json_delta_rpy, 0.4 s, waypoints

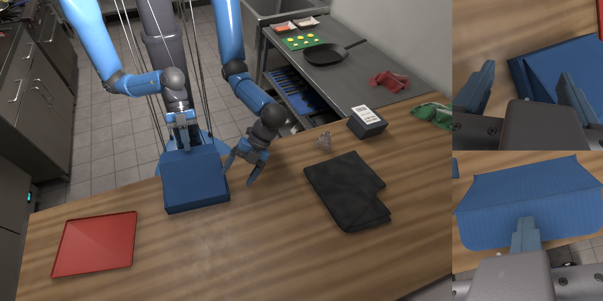R 431 -43 944, 65 -8 -76, -12 -99 0, 0. L 580 80 914, 24 -59 -77, -53 -74 40, 80. Base. Camera 920 -63 1553, -57 18 -80, 34 94 -3

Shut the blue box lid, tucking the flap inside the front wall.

{"right": {"position": {"x": 0.5, "y": -0.2, "z": -0.7}, "rotation": {"roll": 0.0, "pitch": -0.1, "yaw": 0.0}}, "left": {"position": {"x": 2.2, "y": -72.0, "z": -9.1}, "rotation": {"roll": -9.5, "pitch": 7.5, "yaw": -12.4}}, "base": {"forward": -0.1, "left": 0.2, "turn_left": 0.0}}
